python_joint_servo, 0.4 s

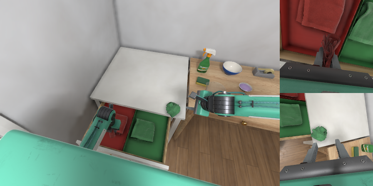R joints 93 45 -126 118 31 -35 11, 565 -144 998, 50 38 -78, 84 -1 54, 50. L joints -9 8 -5 107 8 -97 12, 400 258 776, 1 -1 -100, 7 -100 1, 17. Torso joints 791. Base. Head 14 52. Camera 127 17 1575, 60 15 -79, 24 -97 0
right.servo_j([1.632, 0.790, -2.207, 2.059, 0.547, -0.617, 0.191])
right.gripper.move(0.050)
left.servo_j([-0.152, 0.147, -0.093, 1.871, 0.138, -1.692, 0.202])
left.gripper.move(0.017)
torso.move(0.791)
base.move(0.000, 0.000, 0.000)
head.move(0.244, 0.908)

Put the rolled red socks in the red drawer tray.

right.servo_j([1.632, 0.789, -2.207, 2.058, 0.548, -0.616, 0.191])
left.servo_j([-0.207, 0.195, -0.093, 1.805, 0.173, -1.576, 0.119])
left.gripper.move(0.015)
